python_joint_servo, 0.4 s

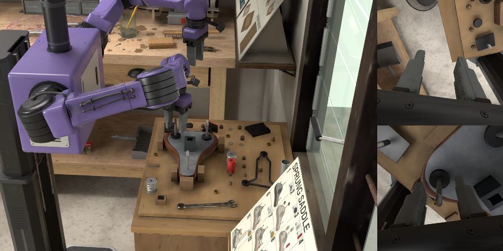R joints 106 -5 72 93 81 84 8, 361 126 897, 0 0 -100, 87 -50 0, 44. L joints 153 77 41 119 66 119 -29, 410 349 1037, 0 0 -100, -43 -90 0, 44. Torso joints 722. Base. Camera 495 -1299 1793, -5 85 -53, 100 7 1
right.servo_j([1.850, -0.086, 1.265, 1.623, 1.420, 1.473, 0.146])
right.gripper.move(0.044)
left.servo_j([2.664, 1.345, 0.724, 2.070, 1.159, 2.071, -0.498])
left.gripper.move(0.044)
torso.move(0.722)
base.move(0.000, 0.000, 0.000)

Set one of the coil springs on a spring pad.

right.servo_j([1.933, -0.019, 1.307, 1.567, 1.479, 1.574, -0.072])
right.gripper.move(0.046)
left.servo_j([2.661, 1.341, 0.725, 2.067, 1.162, 2.069, -0.496])
